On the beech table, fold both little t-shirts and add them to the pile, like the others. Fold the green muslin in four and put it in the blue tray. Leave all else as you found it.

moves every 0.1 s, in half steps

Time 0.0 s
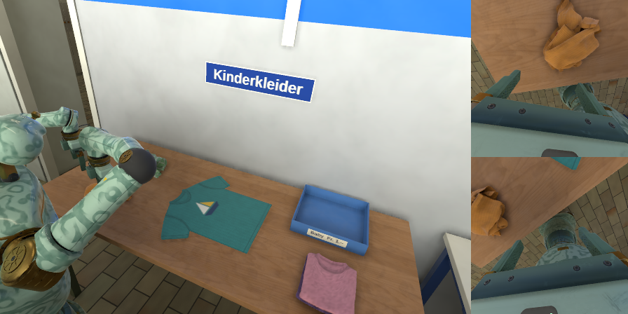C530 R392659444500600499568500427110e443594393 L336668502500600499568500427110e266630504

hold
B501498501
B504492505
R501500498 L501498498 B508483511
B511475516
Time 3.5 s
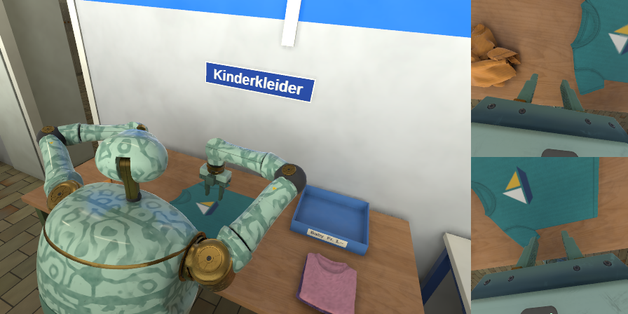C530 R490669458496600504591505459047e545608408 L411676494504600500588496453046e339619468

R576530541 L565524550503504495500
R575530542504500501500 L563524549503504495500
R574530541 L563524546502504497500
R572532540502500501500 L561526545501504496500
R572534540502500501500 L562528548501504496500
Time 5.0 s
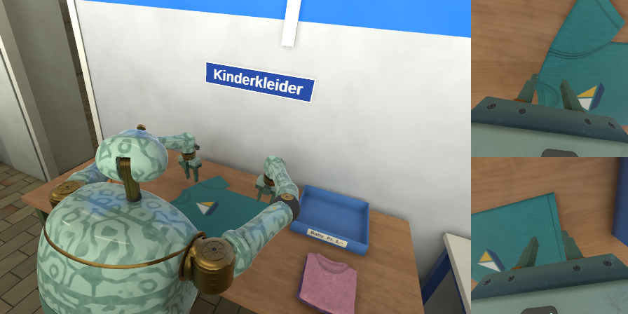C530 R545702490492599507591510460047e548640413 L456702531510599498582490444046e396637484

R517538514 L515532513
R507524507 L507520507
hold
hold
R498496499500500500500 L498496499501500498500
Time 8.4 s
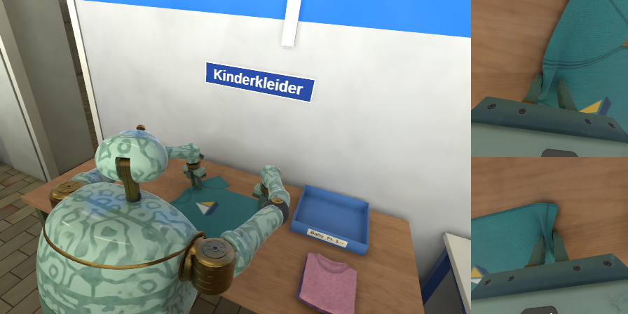C530 R542715493492599507591510460017e541648418 L462715529511599499582491444030e404644483

R500500500502500501493 L501502498500500500492
hold
R501500498500500500496 L500500500500500500492
hold
R501502498500500500497 L500500500498500499494
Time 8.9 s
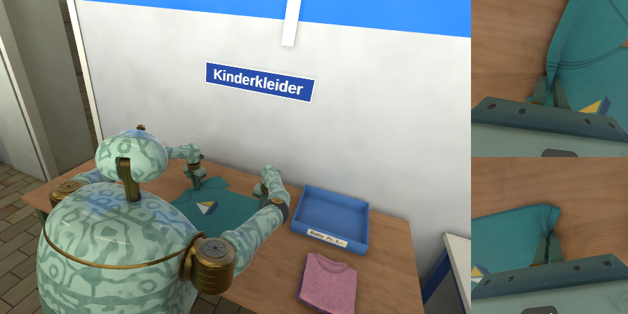C530 R542715494491599507591511460006e541648418 L462715529510599499582491444015e404644482

hold
L500500500500500500497
hold
L498500499502500501497
hold
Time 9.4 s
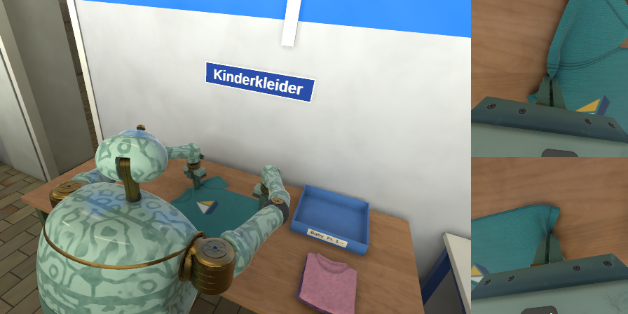C530 R542715494491599508591511460005e541648418 L462715529511599499582491444003e404644482

hold
R501484498503500499500 L500484500501500496500
R501464498506500499500 L500466500502498494500
R499450497507500500500 L500450500505498493500
R499444497509500501500 L500442500506498492500
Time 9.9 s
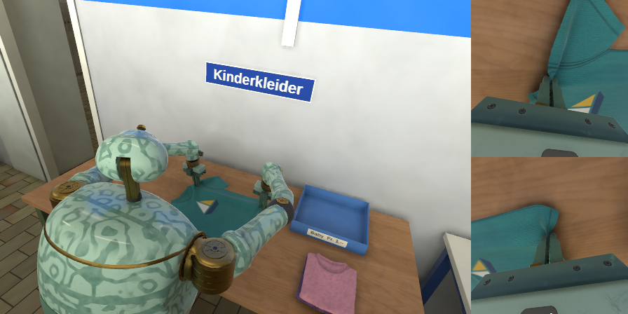C530 R542710494491599510591512460005e545645415 L462710529513599500582489444003e399640484

R501436498512500501500 L502436501507498490500
R500426500514500500500e530460474 L501428503507498490500
R502416501516498499500e525454474 L501416503510496490500
R502406501517498500500 L501406503512496486500
R501400503518498498500 L501400503513496485500e461446497
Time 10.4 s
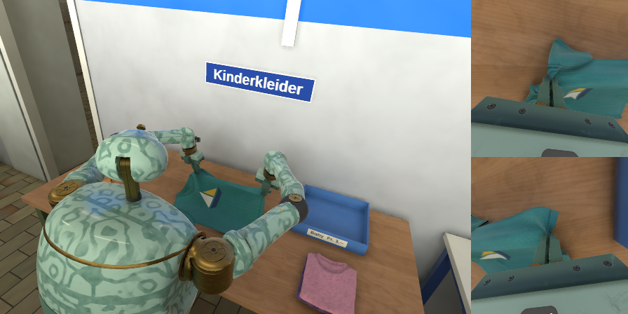C530 R543688494492597525591517463005e553635408 L462688530524597510583485446003e389629484

R502398504521498498500 L502398504513496485500
R504398505521498498500 L503398507515496486500
R504398505519500496500 L503398507515496486500
R504404505519498496500 L503402507512496486500
R504410505517498497500 L503410507511496488500
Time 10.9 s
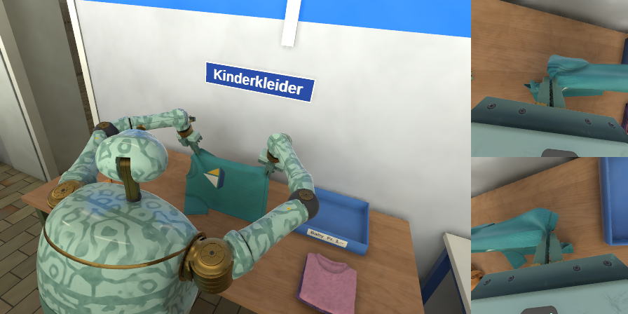C530 R544661496494590542592521468005e557625401 L463661532536590523583481447003e382617482

R503418507516498499500 L504418505510498490500
R502424508514498497500 L503424507510500490500
R504428508514498497500 L502428508510500490500e495470489
R504428508514498497500e494470498 L503428509508500491500
R504430508513498499500e492472497 L504430508508500491500
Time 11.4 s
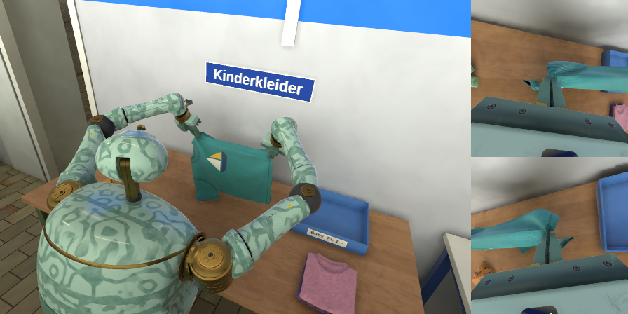C530 R545641498495584554593524472005e556618400 L464640535544584531581478446003e380610480

R504432508513498499500e492476502 L504432508508498491500
R503438509511498498500e489480505 L503436509508498491500
R505440511511498498500e488480506 L505440511507500493500
R505440511511500498500e485478507 L505442511506500492500
R506448509509500497500e487482505 L503448509506500492500
